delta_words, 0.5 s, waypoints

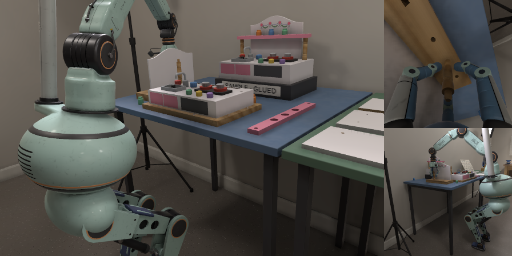R -116 223 1449, 0 100 1, 27 -1 96, 28, tips 0 -22 146, 19 11 146, -19 11 147. Base. Camera 1060, -2 32 95, 100 7 0

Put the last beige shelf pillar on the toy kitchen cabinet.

R down 1 tipaway 0 close 10t500505501i496498500m506497500 B500500500
